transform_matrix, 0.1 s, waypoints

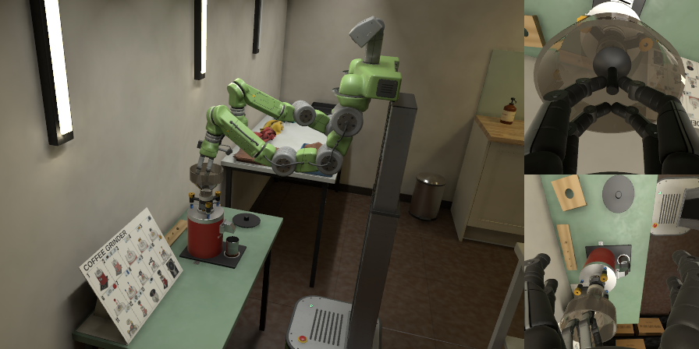R 544 60 1151, 0 0 -100, -100 1 0, 126, tips 18 -81 143, 18 81 143, -18 81 143, -18 -81 143. L 621 250 1091, 23 5 -97, -26 97 -1, 12, tips 19 14 146, 18 -13 146, -18 -7 144, -18 7 144. Base. Camera 10 1777 1811, 21 -89 -40, -96 -26 7
right matrix: -0.007 -1.000 0.001 0.544 -1.000 0.007 0.002 0.060 -0.002 -0.001 -1.000 1.151; gripper: 0.126; thumb: 0.018 -0.081 0.143; index: 0.018 0.081 0.143; middle: -0.018 0.081 0.143; ring: -0.018 -0.081 0.143
left matrix: -0.937 -0.261 0.233 0.621 -0.255 0.965 0.055 0.250 -0.239 -0.008 -0.971 1.091; gripper: 0.012; thumb: 0.019 0.014 0.146; index: 0.018 -0.013 0.146; middle: -0.018 -0.007 0.144; ring: -0.018 0.007 0.144
base: 0.000 0.000 0.000

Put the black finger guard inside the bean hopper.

right matrix: -0.007 -1.000 0.001 0.544 -1.000 0.007 0.004 0.060 -0.004 -0.001 -1.000 1.151; index: 0.018 0.080 0.143
left matrix: -0.935 -0.269 0.231 0.621 -0.264 0.963 0.055 0.249 -0.238 -0.010 -0.971 1.091; gripper: 0.015; thumb: 0.019 0.016 0.146; index: 0.018 -0.014 0.146; middle: -0.018 -0.008 0.143; ring: -0.018 0.007 0.143
